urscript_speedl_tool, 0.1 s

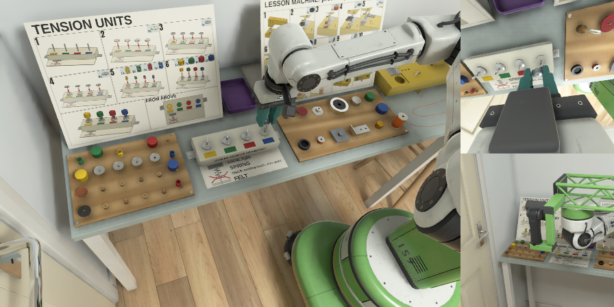R 168 617 518, 0 100 -1, 94 0 35, 24. Base. Camera 704, 10 83 54, 99 -12 0

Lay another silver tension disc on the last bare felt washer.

speedl(in_tool([0.002, 0.014, 0.041, 0.00, 0.00, 0.00]), a=5)
rq_move(205)
set_base([0.000, 0.000, 0.00])
